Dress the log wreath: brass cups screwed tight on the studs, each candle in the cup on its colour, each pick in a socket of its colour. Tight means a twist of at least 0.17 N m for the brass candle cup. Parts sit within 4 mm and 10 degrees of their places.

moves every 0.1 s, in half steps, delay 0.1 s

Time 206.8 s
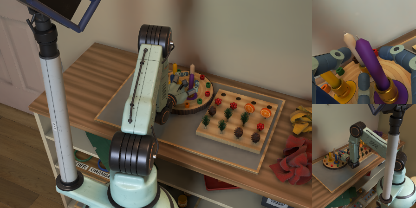C543 R524784594553508584543584465041t500472647i526515647m476514647e492693536

R478488462
R480460471
R490430484
R497414493
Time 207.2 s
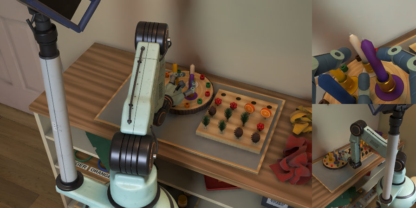C543 R520778588553508584543584465040t500472647i524514647m476514647e490689534

R500414500
R500426502
R500446500
R500470500
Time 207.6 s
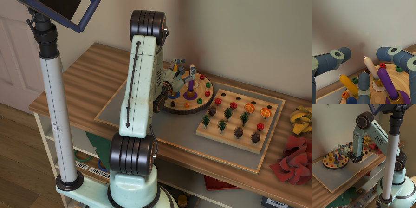C543 R520761588553508584543584465040t500472647i524514647m476514647e488671523

hold
hold
hold
R500502502502516500500t500507500i494497500m505497500
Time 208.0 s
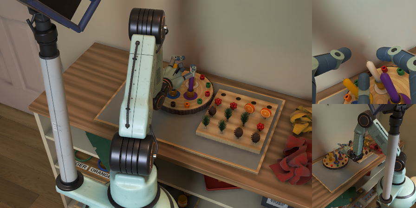C543 R520759588553508584543583465040t500472647i524514647m476514647e487668520

R499504504506530501500t500513500i488493500m510494500
R497506506508536501500t500513500m511494500
R499506506508538501500t500507500i494497499
R499504504508536503500t500510495i488493493m512493494
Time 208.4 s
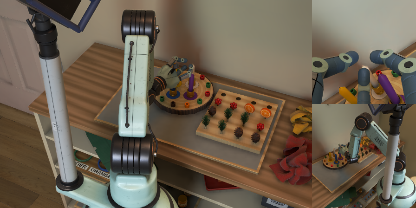C543 R521760588570505571534585461017t500484647i514508647m485508647e481671524

R499504504507536505500t500504500i496498500m504498500
R499504506509536506500t500510495i487493493m512493493
R499504506511536506500t500518490i478487484m521488484
R499504504511536508500t500502499i497498498m503498498
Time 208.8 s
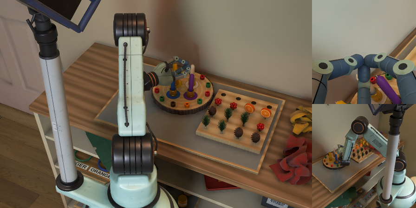C543 R521760589587503550520589459000t500492644i506504644m494503644e474676528

R501504504511536510500t500498501i501501501m499501501
R501504506511534510500t500496502i503502502m496502502
R501504506511534510500t500499501i500500501m500501501
R501504506513532510500t500503499i496498498m504498498
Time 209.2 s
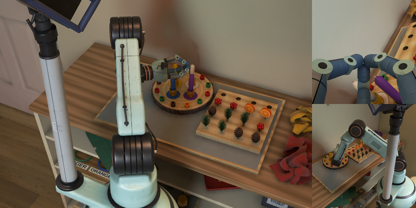C543 R522761589596507526503593463003t500490645i508504645m492504645e470681531

R503504505514532512500t500510495i488493493m512493493
R503502505514532512500t500498501i503502502m497502502
R503502505514532512500
R503502507514532512500
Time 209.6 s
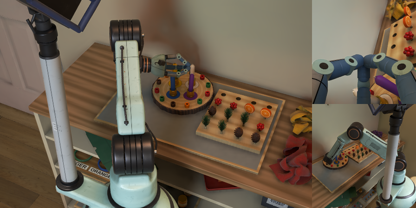C543 R522762590599514502487596475001t500491645i507504645m492504645e469685534

R503502507516530515500
R503502505518530515500
R503500505516528515500
R503502505516528515500
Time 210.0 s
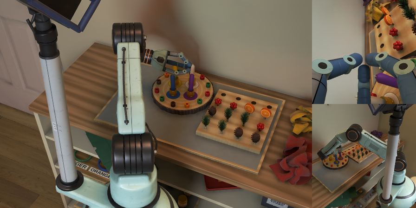C543 R523763590595525482473596492007t500489646i510506647m490506646e470689536

R503502505518528517500
R503502505520528517500
R506502503520528515500
R506502503520526515500
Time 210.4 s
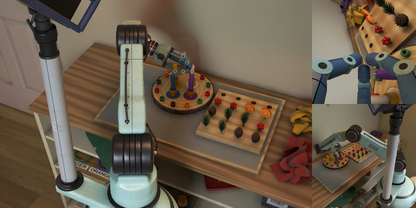C543 R523764591585540466461591512007t500489646i510506647m490506646e473692538

R504500503520526517500
R504500503521526518500
R505502505521524518500
R506502503521524518500
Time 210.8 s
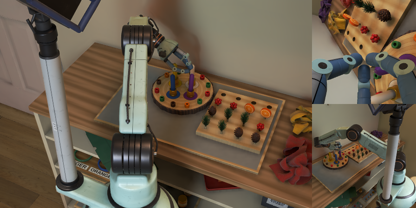C543 R524764591573554459456584532007t500489646i510506647m490506646e477693538

R506500503521524518500
R506500503523524520500
R506502501523522520500
R504502501523522518500
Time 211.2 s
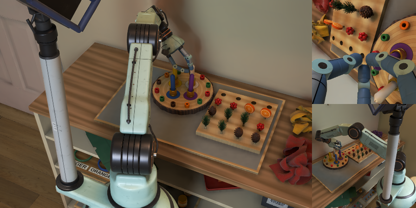C543 R524765592555572458452568556007t500489646i510506647m490506646e483691537

R504500501523522518500
R506500501525522520500
R506502501525522520500
R506502501523520518500
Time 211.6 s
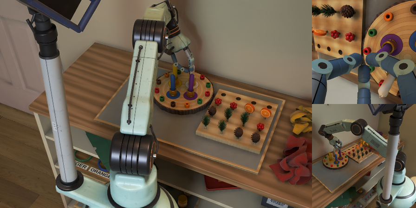C543 R525766592537586465455550574007t500489646i510506647m490506646e488686533

R504500501523520518500
R504500501525520520500
R506502501527520519500
R506502501527518519500
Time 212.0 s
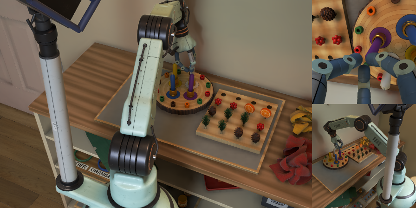C543 R525767593519596478463528588007t500489646i510506647m490506646e493679528

R504502499525518520500
R504502499525518520500
R506502501525516518500
R504502501517510511500
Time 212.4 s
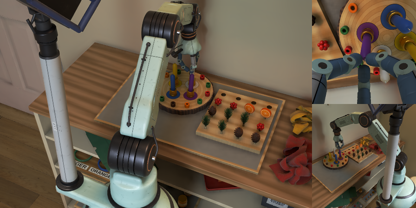C543 R526768593504600495473506596007t500489646i510506647m490506646e497672521

hold
hold
R500500500500500500500
hold
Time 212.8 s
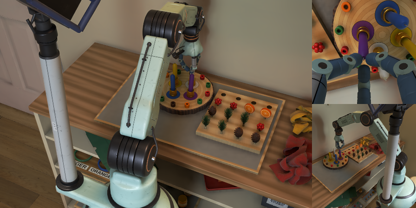C543 R526768593500600500476500597007t500489646i510506647m490506646e499670518

R504508503
R505518505
R505522505
R506522503
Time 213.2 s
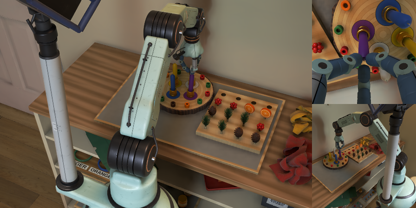C543 R527770594500600500476500597007t500489646i510506647m490506646e499671519

R502520498
R499520496
R497518493
R495518491
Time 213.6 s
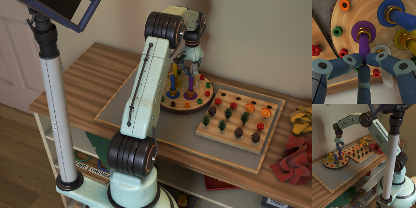C543 R527775593500600500476500597007t500489646i510506647m490506646e500673521

R497520493m501499500
R498526498m501499500
R500534498
R500540498498500502500m502499500
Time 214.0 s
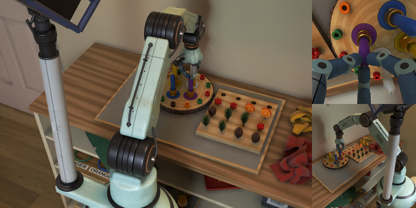C543 R526776592501600501476499597008t500488646i511506646m489506646e500673521

R500540498t500503499i495497498m505497498
Rt500505498i492495496m508495496
hold
hold
R500516500
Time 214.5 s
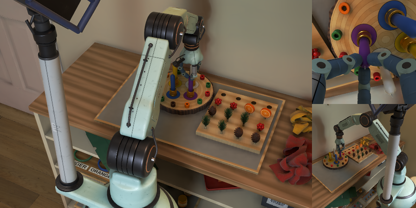C543 R526777592500600501476499597010t500489645i512507645m488507646e500673521

R500494500
R502474500
R500460500i493496497
R500470498
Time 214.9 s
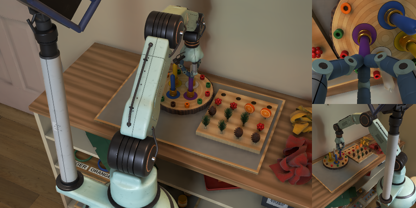C543 R527774592500600500476500597002t500491645i508504644m492504644e500672520

R500490500t500503499i496498498m504498498
Rt500504498i495497497m505497497
Rt500504498i494497497m506497497
R502498498t500490502i509506503m491505503
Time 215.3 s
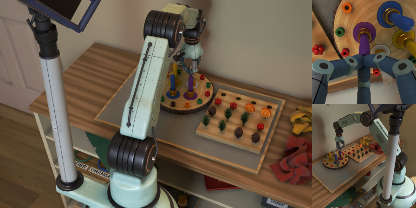C543 R527771592500600500476500597000t500492645i507503644m494504644e499671519

R511490492500502500500t500480502i517511503m482510503
R527484484500506500500
R551502472500510500500
R571526461500514500500
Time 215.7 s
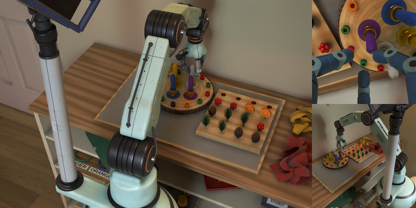C543 R529769591500600500478500598030t500476647i519511647m481511647e500670517

R580544456500516500500i502501500
R576554457500514500500
R566568464500512500500
R555578470498510500500
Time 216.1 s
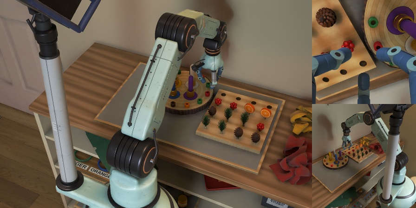C543 R545777582499600500488500599039t500472647i524514647m476514647e508672516

R533576481
R516572490500502498500
R505558497
R500540500
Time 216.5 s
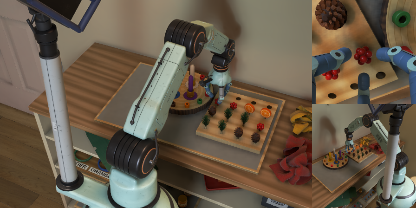C543 R554795577499600500493500600040t500472647i524514647m476514647e515680519

R500520500
R500506500
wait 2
Rt500505500i495497500m505497500
hold
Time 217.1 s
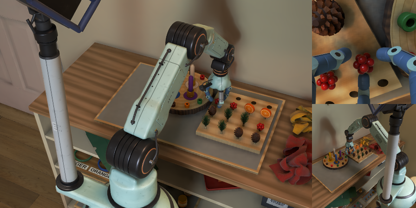C543 R554799577500600500493500600040t500472647i524514647m476514647e516682520

R502500500t500505500i495497500m505497500
Rt500505500i495497500m505497500
Rt500505500i495497500m505497500
Rt500505500i495497500m505497500
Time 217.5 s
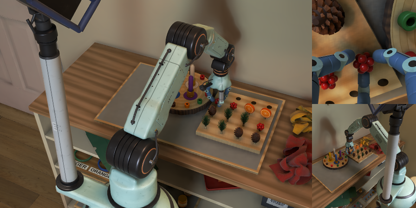C543 R554799577500600500493500600029t500477647i519511647m481511647e516683520

Rt500503499i496497498m505498498
Rt500506497i491494495m510495495
Rt500510494i486491491m514492491
Rt500511495i485492492m514492492
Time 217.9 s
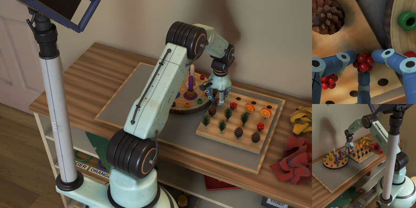C543 R554799577500600500493500600024t500480647i517510648m483510648e516683520

Rt500511495
Rt500509496i488494494m510494495
Rt500507497i490495495m508495496
hold
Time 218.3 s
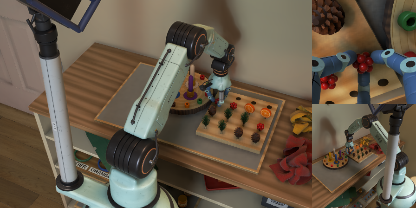C543 R554799577500600500493500600022t500480646i517510647m484509646e516683520

Rm509495496
hold
R500490500
R500472500
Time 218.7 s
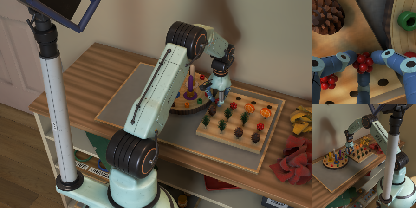C543 R554799577500600500493500600023t500480646i516510647m483509646e516683520

R498448500
R496426499
R489414502500498500500
R481406507500496500500
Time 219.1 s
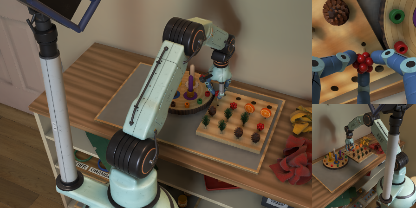C543 R553786577500600500493500600023t500480646i516510647m483509646e514677517

R468406513500494500500
R450416518500490500500t500508497i490493495m510495495
R431430524498486502500t500509496i489492494m511494494
R416450529498482502500t500507497i491494495m509495496
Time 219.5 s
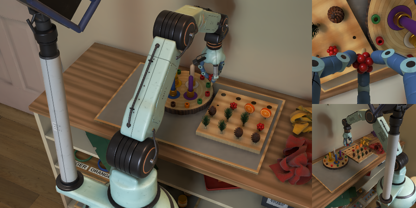C543 R545766580500600500487500599023t500480646i517510647m483509646e507668512

R408472534500480500500t500508497i490494495
R403488535500480500500t500509496i489493494m510494495
R402498533500480502500
R403500535500480502500
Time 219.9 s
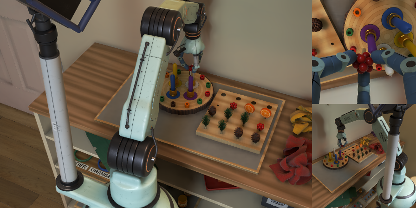C543 R524761588501600500472500596023t500480646i517510646m484509646e498664512

R401504535500480500500
R404514533500480500500
R410530532500482502500
R420552530502484502500
